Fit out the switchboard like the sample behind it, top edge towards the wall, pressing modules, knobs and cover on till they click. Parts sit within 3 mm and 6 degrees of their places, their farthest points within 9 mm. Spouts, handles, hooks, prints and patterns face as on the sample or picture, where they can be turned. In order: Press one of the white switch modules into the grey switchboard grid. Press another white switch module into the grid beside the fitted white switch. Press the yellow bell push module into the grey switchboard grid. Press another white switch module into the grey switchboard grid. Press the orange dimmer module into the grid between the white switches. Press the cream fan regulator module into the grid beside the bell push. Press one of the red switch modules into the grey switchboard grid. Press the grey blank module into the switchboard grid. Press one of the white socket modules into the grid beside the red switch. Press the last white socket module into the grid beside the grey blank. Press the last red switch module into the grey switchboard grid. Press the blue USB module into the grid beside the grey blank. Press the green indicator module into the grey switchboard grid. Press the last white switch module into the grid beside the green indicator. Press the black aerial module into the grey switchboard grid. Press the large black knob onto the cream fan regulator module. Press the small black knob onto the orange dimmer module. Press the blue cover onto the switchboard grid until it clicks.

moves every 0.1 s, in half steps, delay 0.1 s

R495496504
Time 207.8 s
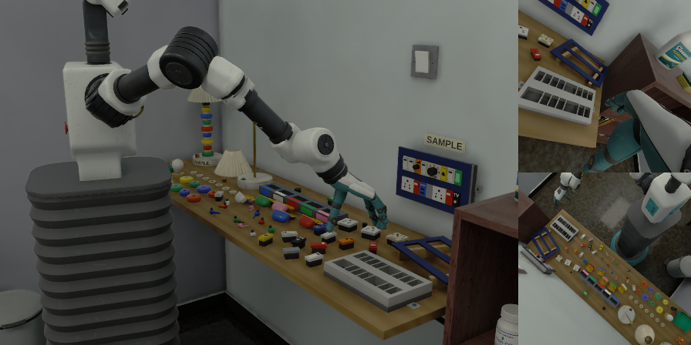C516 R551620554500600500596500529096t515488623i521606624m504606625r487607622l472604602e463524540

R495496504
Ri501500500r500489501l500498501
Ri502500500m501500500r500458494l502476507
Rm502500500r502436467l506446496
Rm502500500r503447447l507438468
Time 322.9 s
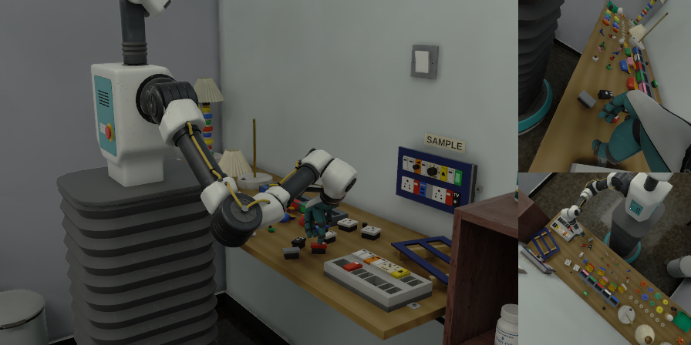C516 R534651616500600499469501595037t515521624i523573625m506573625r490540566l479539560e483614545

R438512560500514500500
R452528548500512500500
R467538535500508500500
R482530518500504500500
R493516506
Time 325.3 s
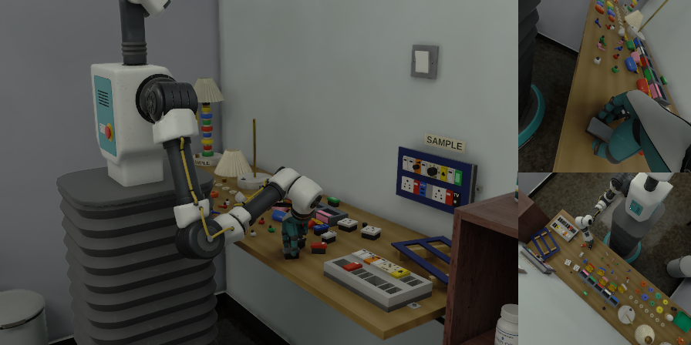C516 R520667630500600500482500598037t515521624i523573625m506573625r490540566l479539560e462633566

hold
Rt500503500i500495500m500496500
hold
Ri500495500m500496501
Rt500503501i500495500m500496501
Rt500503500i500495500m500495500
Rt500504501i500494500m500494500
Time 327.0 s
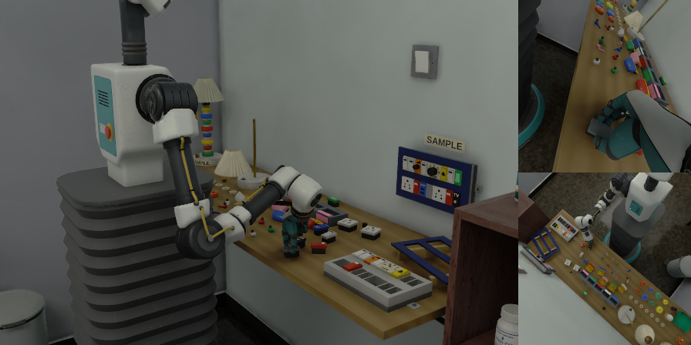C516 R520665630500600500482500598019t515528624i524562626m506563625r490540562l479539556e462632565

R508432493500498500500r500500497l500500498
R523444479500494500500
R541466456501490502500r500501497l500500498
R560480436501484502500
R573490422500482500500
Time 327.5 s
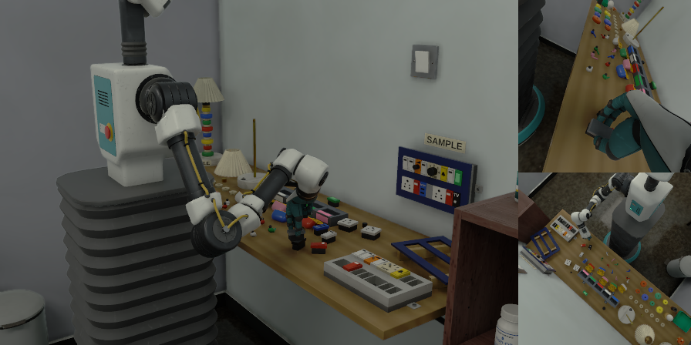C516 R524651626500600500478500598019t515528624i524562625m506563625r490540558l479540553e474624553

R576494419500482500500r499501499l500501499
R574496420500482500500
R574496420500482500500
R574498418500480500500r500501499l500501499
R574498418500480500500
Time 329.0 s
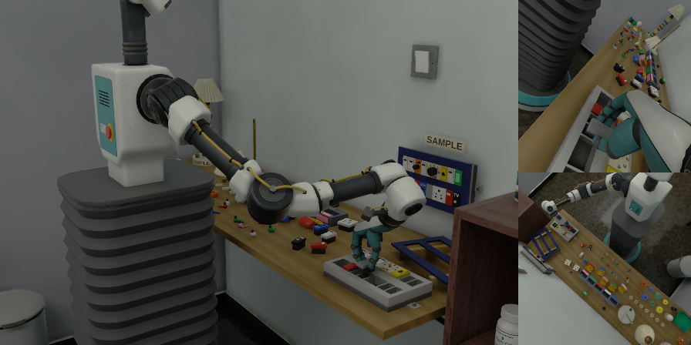C516 R565655581500600500446500584019t516528625i524562625m506562625r490543556l478542551e503604554

hold
hold
Rt501515496
R496496499
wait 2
R496496501
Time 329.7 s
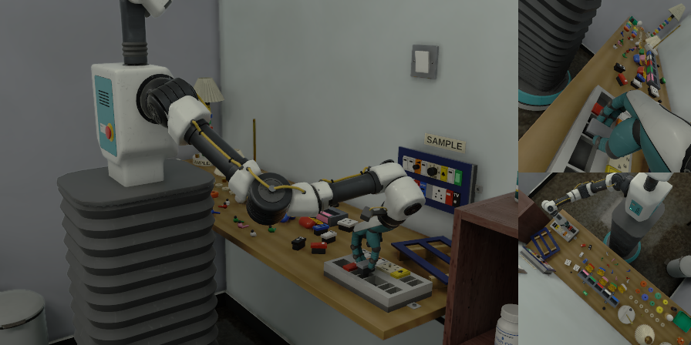C516 R565655581500600500446500584019t516528625i524562625m506562625r490543556l478542551e502604553

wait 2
R497498503
R497502503500504500500
R495506504500506500500
R497508503
R497510503
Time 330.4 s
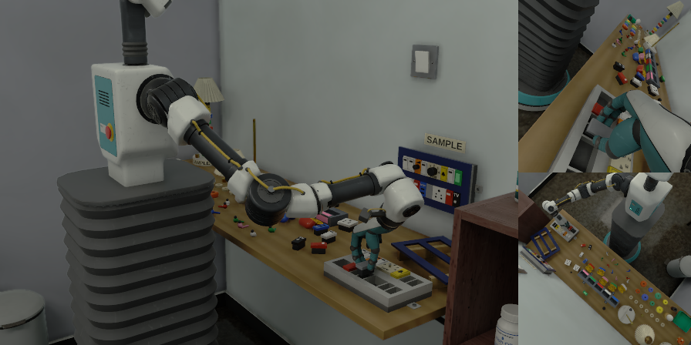C516 R564656581500600500448500586019t516528625i524562625m506562625r490543556l478542551e502604553

R497510503
R496508501
R498508501
R496510501t500516495m500494498
R496508501
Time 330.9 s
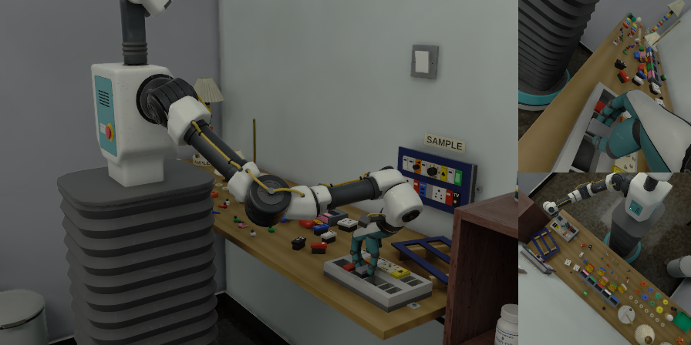C516 R564659581500600500448500586019t516528625i524561625m506562625r490543556l478542551e502605554

R498494501
R499492502
hold
hold
hold
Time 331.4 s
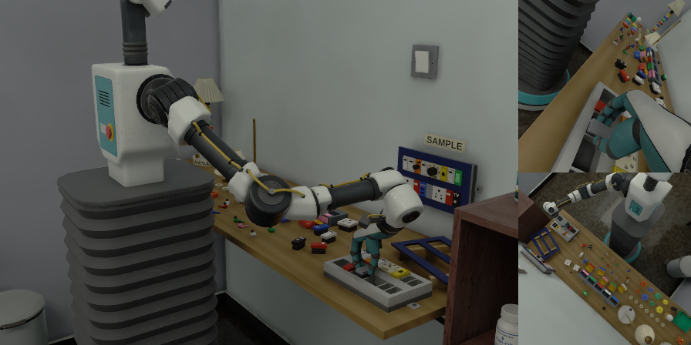C516 R565660582500600500448500586019t515528624i524562625m507563625r490543556l478542551e502605555

hold
R496494501t501511497i499495498m499495498
Rt500503500i500498500m500499500
Rt500499500i500501500m500501500
Rt500497500i500504500m500504500
Rt500495500i500507500m500507500
Ri500507500m500506500r500500503l500499501
Rt500499500r500499504l500498505
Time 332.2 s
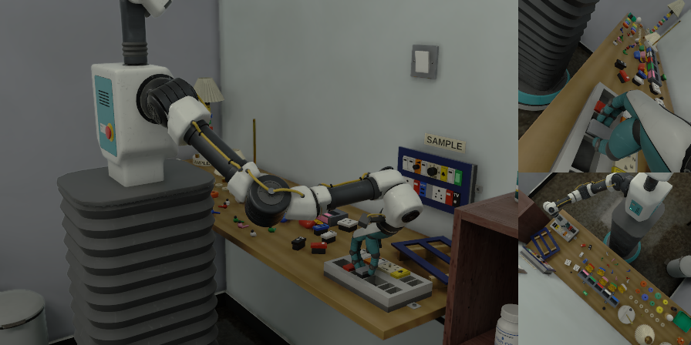C516 R564659582500600500448500586026t514524625i524565625m506567626r490543556l478542551e502605554

Rr500498507l500498504
R498490501l501499506
R496470501r500500503
R499454498r500500502l501500504
R511464488r500500502l500500502
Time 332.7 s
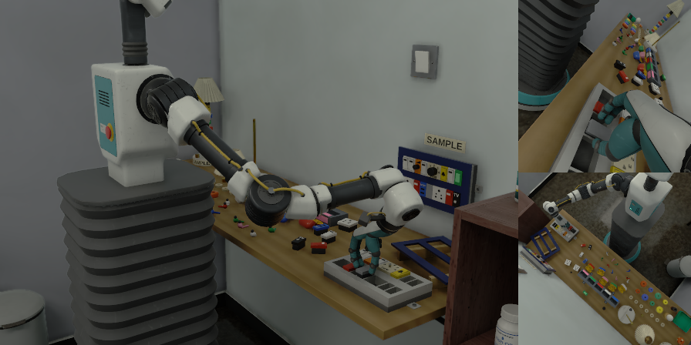C516 R564657582500600500449500586032t515523625i524570625m507570626r490541563l479539557e502604553

R521484479
R520498482l500500501
R513500488r500499501
R505502494
R498506499
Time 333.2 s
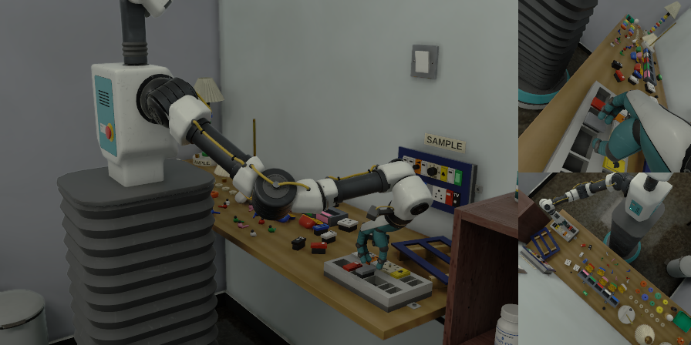C516 R569654578500600500448500586032t515523625i524570625m507570626r490541565l478539559e505601555

R496518501
R496526501
R497530503
R498530501
R498524501
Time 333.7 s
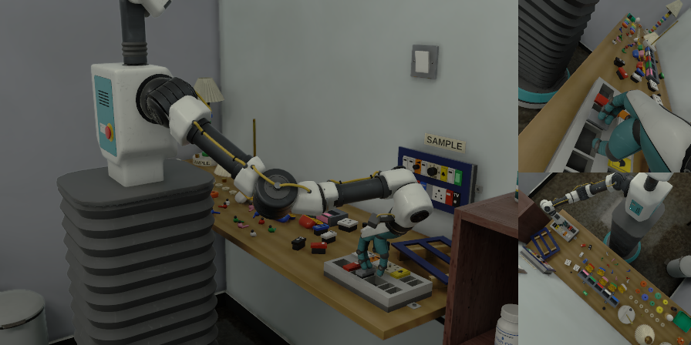C516 R569658578500600500448500586031t515523625i524570625m507570625r490540566l479539560e506602558

Ri499500501
Ri499501501
hold
Ri499502501m500503501
R498504501t500488500i499516501m500516501
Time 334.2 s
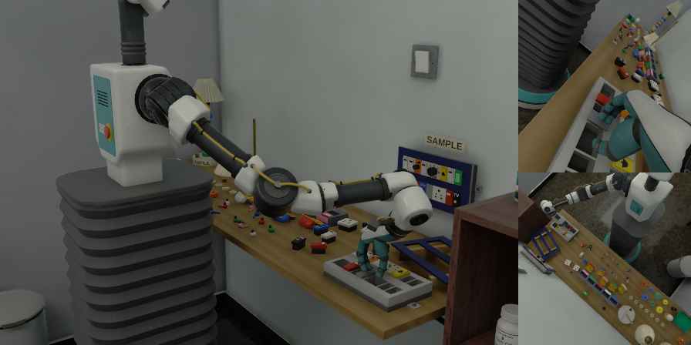C516 R569659578499600501448499586031t515523625i524569625m506569625r490540566l479539560e507602560

R498486501t500485500i499521500m499522500
R499474502i499523499m499522499
R497464503i500510499m500510499
R499462517499506498500i501499500m501498500
R501462537500514500500i501494501m501494501
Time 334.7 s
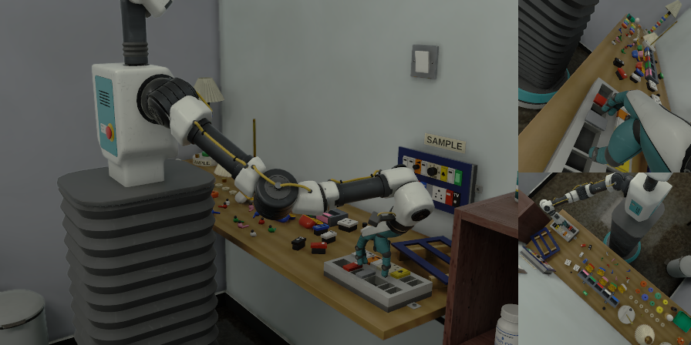C516 R569656577500600500448500586067t514509625i523591625m505592625r490540566l479539560e506602557

R507470567500524500500
R513480594500534500500m500497500
R516490612500542500500
R518494616500544500500
R518496618500544500500
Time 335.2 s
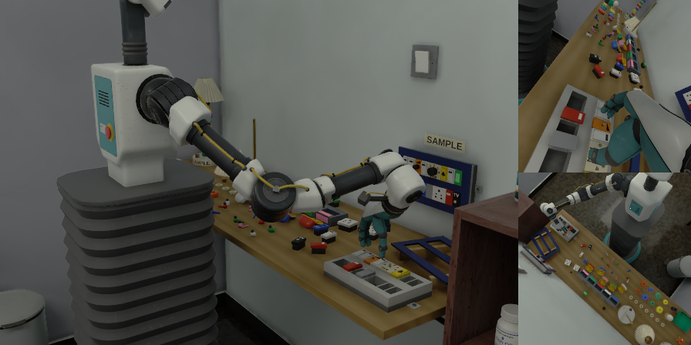C516 R572650595500600500469500595062t514508625i524585626m506585625r490540566l479539560e505605560

R518498616499544498500
R516498616499544498500
R515496614501544498500
R517496614501544498500
R517496614499542498500
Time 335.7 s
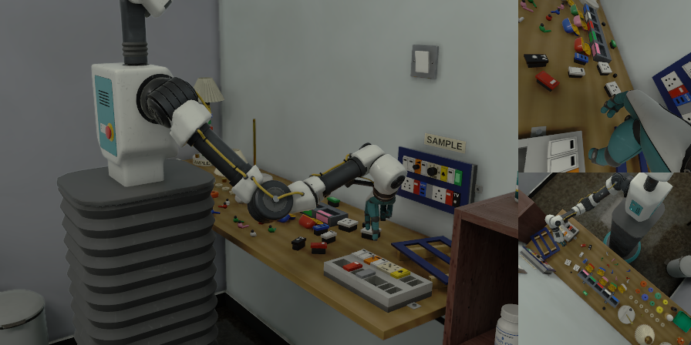C516 R577650624499600500508500600062t514508625i524585626m506585625r490540566l479539560e503614579

R516496616500542500500
R515496614500542500500
R516500610499542498500
R514504602499540498500
R511518586499534498500
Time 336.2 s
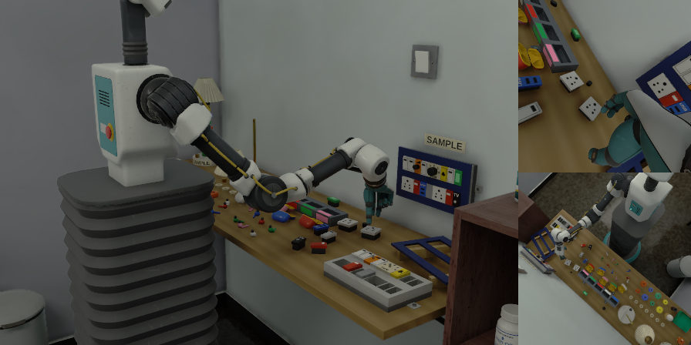C516 R582650653499600500544500590062t514508625i524585626m506585625r490540566l479539560e500616605

R509534566499526498500
R505536538499514498500
R500526515
R498508501499502498500
hold
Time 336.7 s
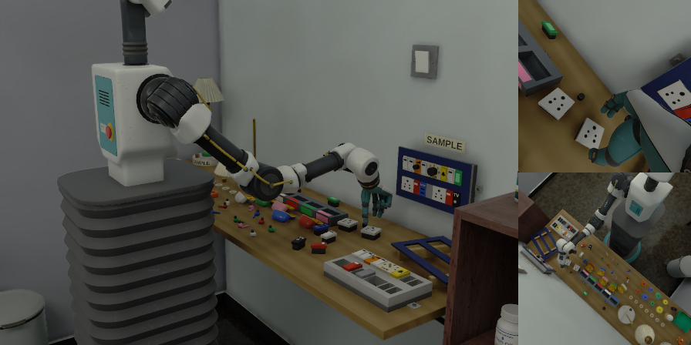C516 R584657668500600500560500580062t514508625i524585626m506585625r490540566l479539560e498613618

hold
R496498501
hold
hold
R498500501
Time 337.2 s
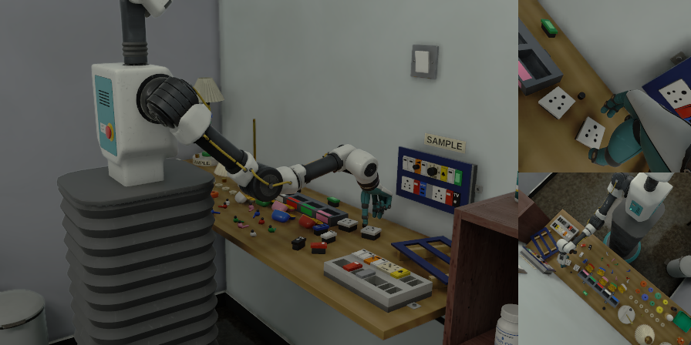C516 R584658668500600500561500580062t514508625i524585626m506585625r490540566l479539560e497613618

R498516499
R498532499
R496536499
R498526501
R496518501
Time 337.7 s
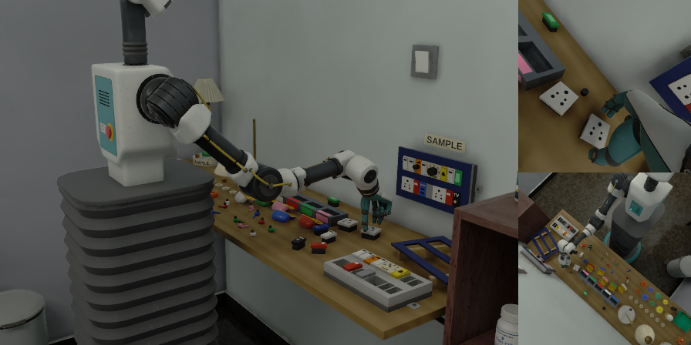C516 R584664668500600500561500580062t514508625i524585626m506585625r490540566l479539560e497613618

R496510501
R496504501
hold
hold
R498496501
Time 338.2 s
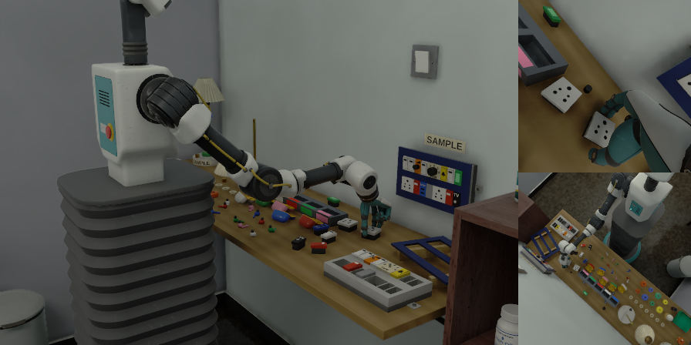C516 R584667668500600500561500580062t514508625i524585626m506585625r490540566l479539560e497613618

hold
Rt501503500i500496500m500495500
hold
Rt500503500i500496500m500495500
Rt500504500i500495500m500495500
Rt500504500i500495500m500495500
Rt500504500i500495500m500495500
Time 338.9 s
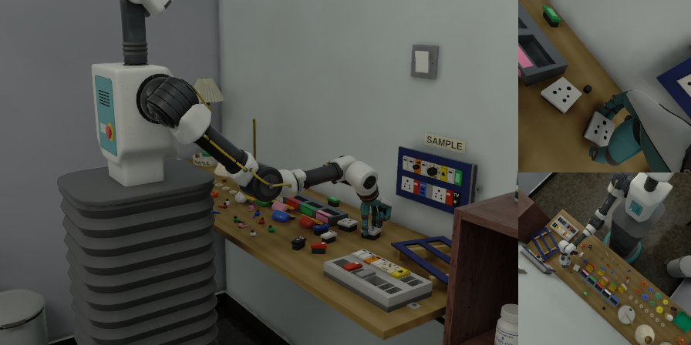C516 R584667668500600500561500580052t515512625i524579626m506578625r490540566l479539560e497613618

Rt500504500i500494500m500495500
Rt500504500i500494500m500495500
Rt500499500i500497500m500501500
Rt500508499i500497499m500498499l500500499
Rt501516497i499495498m500495498r500500497l500500497
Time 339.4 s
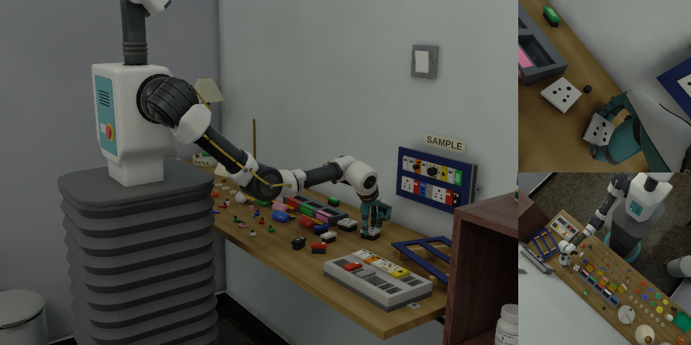C516 R584667668500600500561500580046t515513625i524574626m506575625r490540566l479539560e498613618

Rt502521496i499492498m500491497l501500497
R498486501r500500497
R496470501t501519497i499489499m499490498r500500497l501501498
R498448501i499489498l501500498
R496430499r500500497l500500498
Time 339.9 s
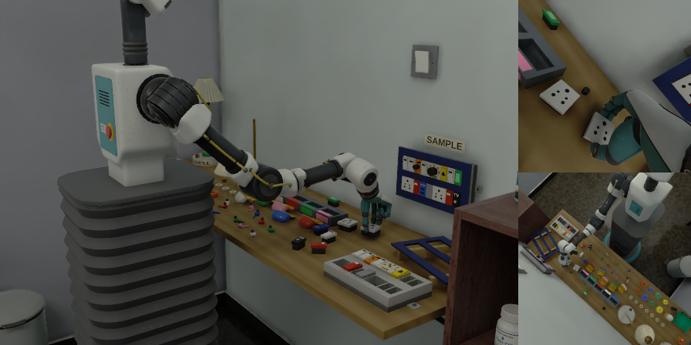C516 R584663668500600500561500580043t515516624i524574626m506574625r490540562l479540556e497613618

R493428490r500500497l500500498
R483442472500504500500
R473464445501508502500r500501497l500501498
R462480420501512502500
R455490405500514500500
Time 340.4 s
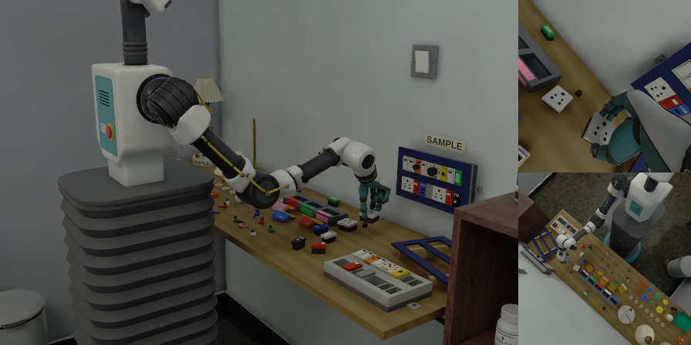C516 R581650660500600500564500577043t515516624i523574625m506574625r490540558l479540553e495617614

R452496402500514500500r499501499l500501498
R452496402498514501500
R453498403499514502500
R454498401500514500500m500491497r500502499
R453498399500514500500
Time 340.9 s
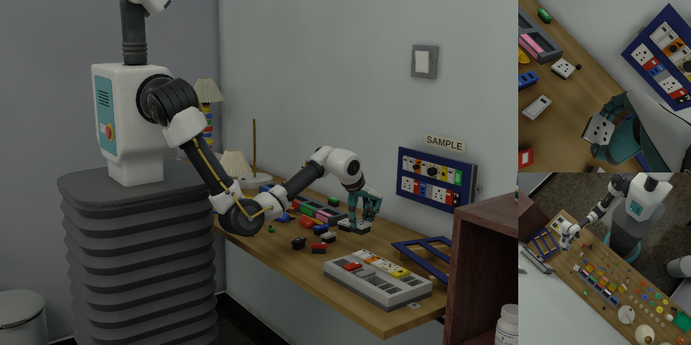C516 R569650635500600500573500568043t515516624i523574625m506574625r490542557l478542551e485628591

R453496399500514500500
R454496401501516502500
R455498405499514502500
R457502411498514501500
R463508425500510500500
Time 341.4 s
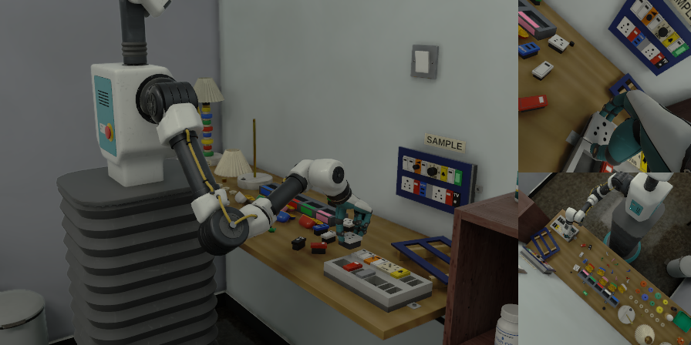C516 R558650610500600500581500559043t515515624i523573625m506573625r490543556l478542551e477623554

R471514446500508500500
R482514468
R492508488
hold
hold
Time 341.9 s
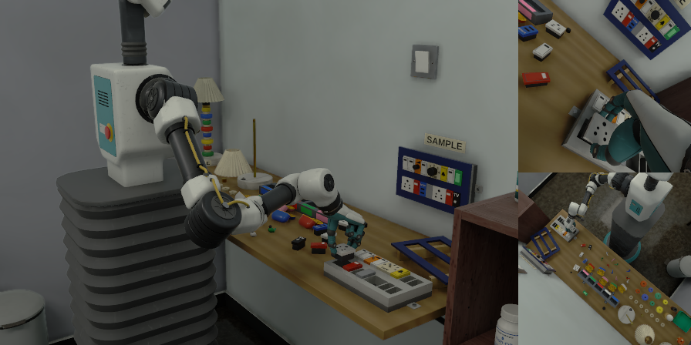C516 R553653599500600500584500555043t515515624i523573625m506573625r490543556l478542551e473607531

hold
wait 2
R501498502
R501500504
hold
hold
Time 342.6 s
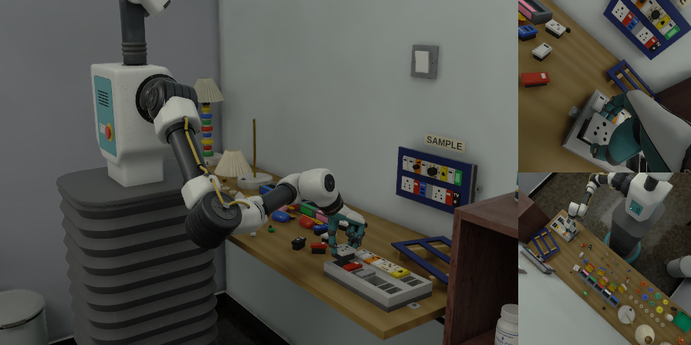C516 R553653599500600500584500555043t515515624i523573625m506573625r490543556l478542551e473608532

R501496502500502500500
hold
R501498502500500500500
R501502504500498500500
R502506506
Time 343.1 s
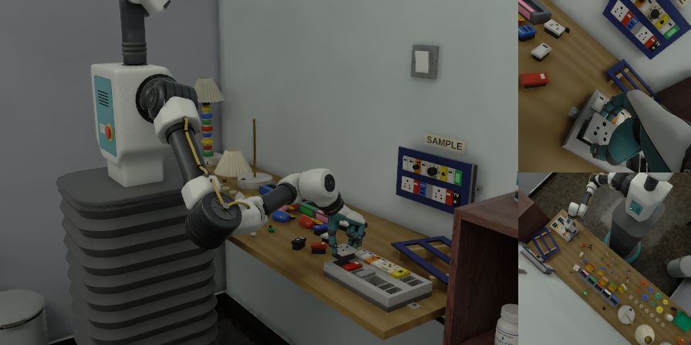C516 R553653599500600500584500554043t515515624i523573625m506573625r490543556l478542551e473608532

R502510506500498500500
R501510504
R499510502
R499508502
R499510502
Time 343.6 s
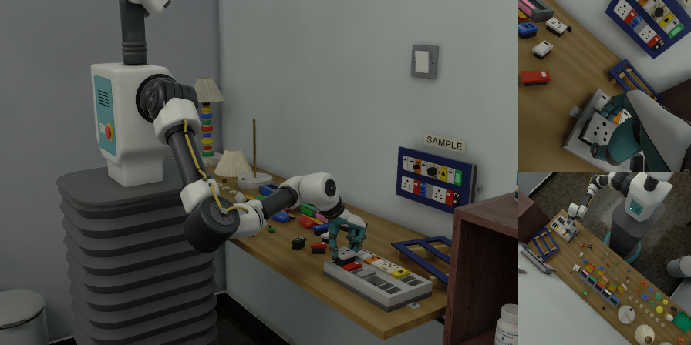C516 R554656600500600500583500555043t515515624i523573625m506573625r490543556l478542551e472611534

R501510502
R501510502
R501508502
R499510502
R499508502
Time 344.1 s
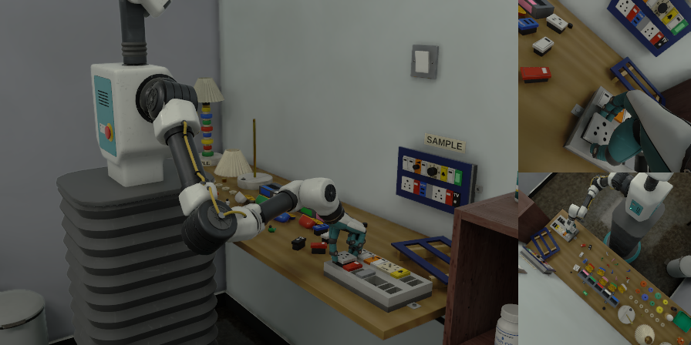C516 R554659600500600500583500555043t515515624i523573625m506573625r490543556l478542551e470614536

R499504502
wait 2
Rt500512498i500494499m500495498
Rt500502500i500499500m500499500
Rt500498500i500502500m500502500
Rt500496500i500504500m500504500
Rt500495500i500507500m500508500r500499501l500499501
